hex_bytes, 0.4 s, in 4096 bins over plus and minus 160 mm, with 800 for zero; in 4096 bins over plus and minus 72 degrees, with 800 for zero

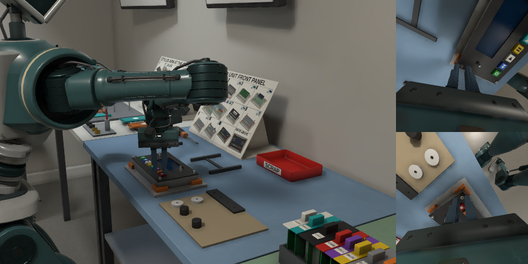R -111 436 1141, 0 100 0, -100 0 -6, 14. L -111 438 1377, 0 100 0, -74 0 -67, 14. Base. Camera 507, 0 27 96, 100 0 0

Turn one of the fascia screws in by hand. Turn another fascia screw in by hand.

8078038AC7F17F967EDFA8057F48B08007FF791DED800800800
